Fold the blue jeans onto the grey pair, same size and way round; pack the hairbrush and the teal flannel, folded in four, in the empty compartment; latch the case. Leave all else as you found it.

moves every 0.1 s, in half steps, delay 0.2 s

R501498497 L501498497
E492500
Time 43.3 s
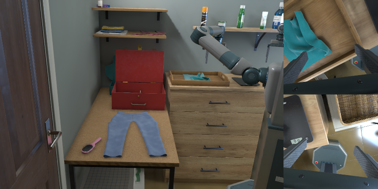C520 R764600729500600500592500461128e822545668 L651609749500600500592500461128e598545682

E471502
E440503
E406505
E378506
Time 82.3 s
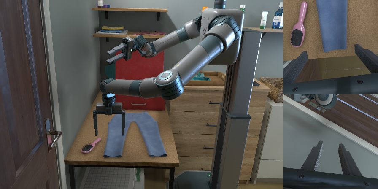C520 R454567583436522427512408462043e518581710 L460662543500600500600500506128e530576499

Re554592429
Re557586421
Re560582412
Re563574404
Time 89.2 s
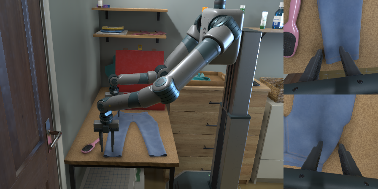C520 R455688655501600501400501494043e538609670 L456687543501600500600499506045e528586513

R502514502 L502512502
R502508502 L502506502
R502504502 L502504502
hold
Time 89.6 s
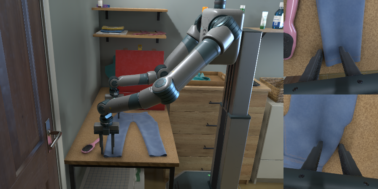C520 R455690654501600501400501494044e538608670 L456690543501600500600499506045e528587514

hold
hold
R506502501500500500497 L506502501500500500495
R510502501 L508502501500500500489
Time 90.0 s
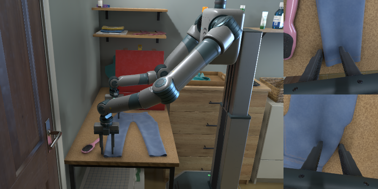C520 R455690655501600501400501494044e537608670 L456690543501600500600499506045e528587515

R512502502500500502493 L510502501
R514502502498500502490 L512502502500500502495
R514502502 L514502502
R514502502500500500493 L514502502500500502494
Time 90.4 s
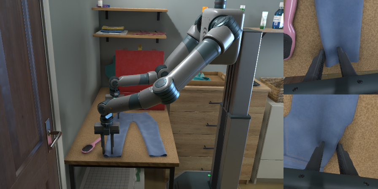C520 R456690654500600501400500494030e539610670 L457690543501600500600499506029e529588514

R515502504 L514502502
R513502504500500500495 L514502502500500500495
R513502504
R510502503500500500494 L512502500500500500494
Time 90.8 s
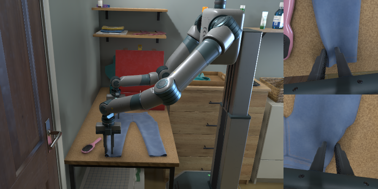C520 R458690654500600501400500493018e541611670 L459690543500600500600500506018e530588512

R510502503
hold
R507502503 L508502501
hold
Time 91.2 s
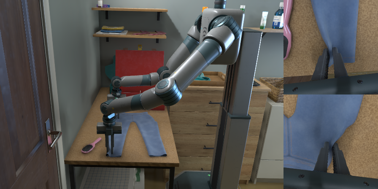C520 R459690654500600500400500493012e542612670 L460690543500600500600500506012e531588511

hold
R507502503500500500496 L506502499500500498496
L506502499
L506502499500500500497
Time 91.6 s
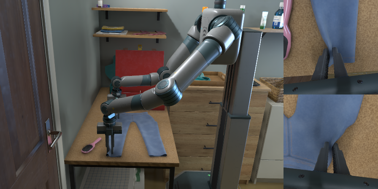C520 R459690654500600501400500493011e543612670 L460690543500600500600500506008e531588511

hold
L504502499498500500503
hold
hold
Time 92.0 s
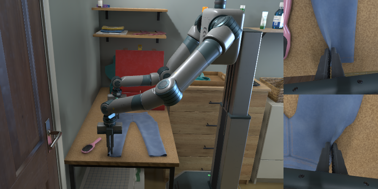C520 R459690654500600501400500493007e543612670 L460690543500600500600500506006e531588510

hold
L504502501500500500495
hold
hold
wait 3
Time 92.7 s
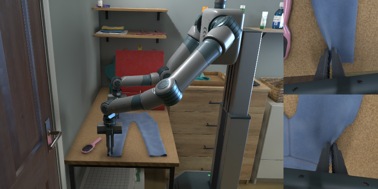C520 R459690654500600501400500493007e543612670 L460690543500600500600500506004e531588511

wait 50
R505498503 L504496499
R505492503498500502500 L504490499500500502500
R507480503499500508495 L506476501499500506500
R508468503500500512500 L510462501500500512500
R513460504500500516500 L514450502498500516500
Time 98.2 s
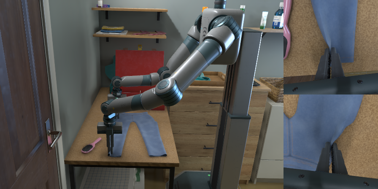C520 R459690655499600500400499493005e544613671 L460689543499600500600501506004e532588509

R517456504498500516500 L520446501499500518500
R523458505499500518500 L527448502499500518500
R529460504499500518500e559532503 L535450503499500518500
R535464505499500518500 L541456504499500518500
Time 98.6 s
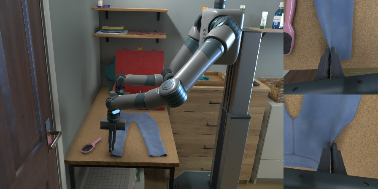C520 R461683655490600500401490493004e553619672 L462682543490599499599510506004e538585499

R537466505499500518500 L545458505499500518500
R541470506499500518500 L549464505498500516500e540486456
R543474506499500518500 L551466505498500516500
R543476506498500516500 L553470504498500516500
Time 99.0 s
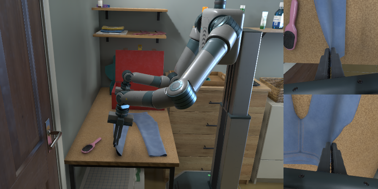C520 R467677655479598499402479494004e565625673 L469674544479598499598521506004e545583490

R545480505498500516500 L555474506500500516500
R547482505500500514500 L555478506500500516500
R549486505500500514500 L557482506500500516500
R547488505498500514500 L557486506498500514500
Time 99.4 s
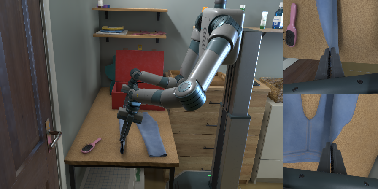C520 R474673656469595498405469494004e577629675 L478670544470595498595530506004e553582483

R548490507498500516500 L557488506498500514500
R548492507498500516500e576514505 L559490505498500514500
R549492505500500516500e576512505 L559490505498500514500
R549494505500502514500e576508505 L559492505498500516500
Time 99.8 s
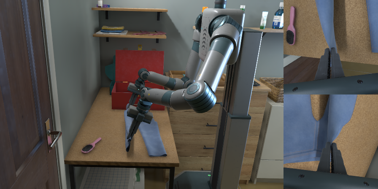C520 R482671656461592498408461494004e590631678 L488667545461592498592539506004e561582479

R549496505500502514500e576504511 L559496503498500516500
R549500505498500514500e579502513 L559500505498500516500
R549502505498500516500 L559502505498500514500
R550504507498500516500 L559504505498500514500
